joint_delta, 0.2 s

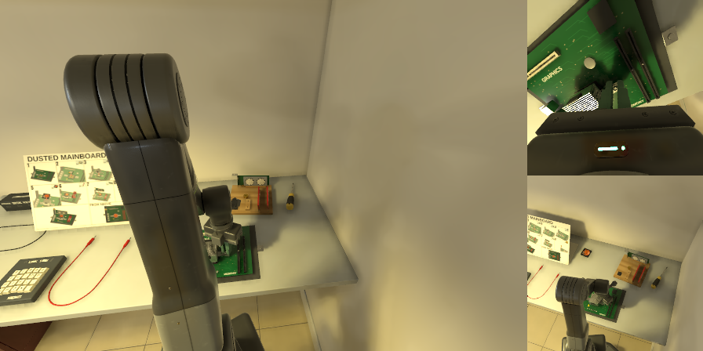R joints 13 25 118 0 37 -146, 350 -137 43, 0 0 -100, -74 -67 0, 7. Torso joints 432. Base. Camera -92 -43 651, 72 -39 -57, -48 -88 0

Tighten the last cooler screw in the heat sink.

R502499503501499685498
